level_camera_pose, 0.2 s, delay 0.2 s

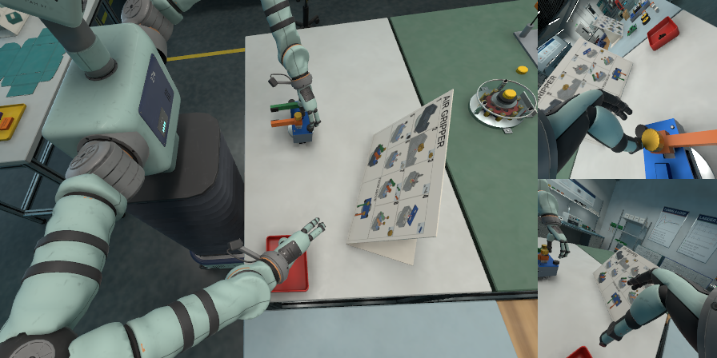R -1 628 179, 12 85 51, 87 -34 36, 81, tips 13 -10 103, 18 89 104, 3 90 105. L 44 723 587, 0 100 0, -50 0 87, 42, tips 10 -11 104, 18 -66 106, 3 -66 106. Base. Camera 1714, -10 88 46, 99 12 0
R500657295512585551587466536081t500500500i500500500m500500500 L511681397500600500450500587042t500500500i500500500m500500500 B500500500

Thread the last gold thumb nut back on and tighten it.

R500657294512585551587466536081 L507681393500600500450500586038t503496500
